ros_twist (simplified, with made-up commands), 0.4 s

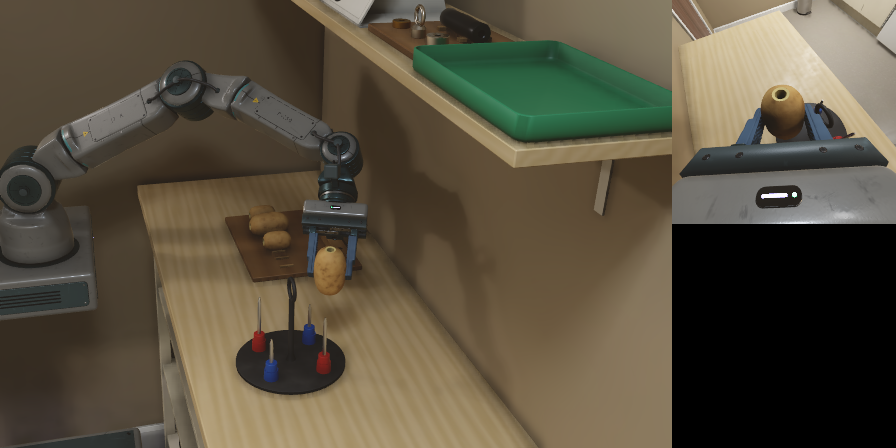R 553 -496 186, -28 -72 -63, -93 36 0, 52. Camera 181 -1719 875, 27 86 -43, 96 -28 4

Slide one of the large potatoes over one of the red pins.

twist: {linear: {x: -0.032, y: -0.069, z: -0.038}, angular: {x: -0.29, y: 0.13, z: -0.37}}
gripper: {position: 0.047}
